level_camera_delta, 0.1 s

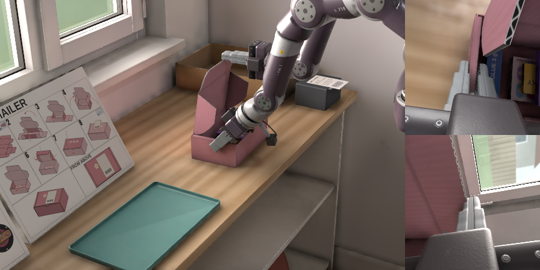R 56 614 1769, -89 1 46, 0 -100 0, 0. L 24 817 1630, -58 75 33, 50 0 87, 13. Base. Camera 877, -1 44 90, 100 2 0

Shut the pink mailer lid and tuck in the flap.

R512539495499500496500 L500500500500500500487 B500500500
